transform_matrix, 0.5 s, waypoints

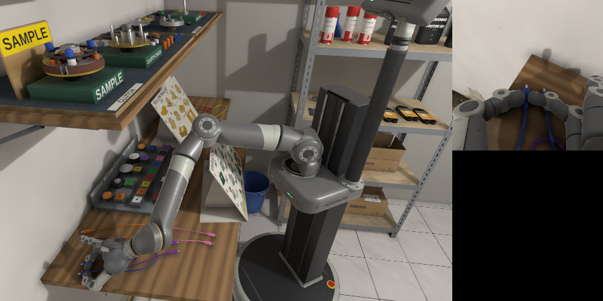R 903 23 874, 83 -26 -50, -19 -96 19, 4, tips 0 -16 159, 30 109 169, 0 11 161, -30 112 167. Base. Camera 727 692 1714, -36 -75 -56, -91 42 2
matrix: 0.529 -0.191 0.827 0.903 0.059 -0.964 -0.261 0.023 0.847 0.187 -0.498 0.874; gripper: 0.004; thumb: 0.000 -0.016 0.159; index: 0.030 0.109 0.169; middle: 0.000 0.011 0.161; ring: -0.030 0.112 0.167
base: 0.000 0.000 0.000

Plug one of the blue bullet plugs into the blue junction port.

matrix: 0.527 -0.189 0.828 0.904 0.063 -0.963 -0.260 0.024 0.847 0.190 -0.496 0.894; gripper: 0.000; thumb: 0.000 -0.007 0.154; index: 0.030 0.105 0.172; middle: 0.000 -0.004 0.152; ring: -0.030 0.106 0.171
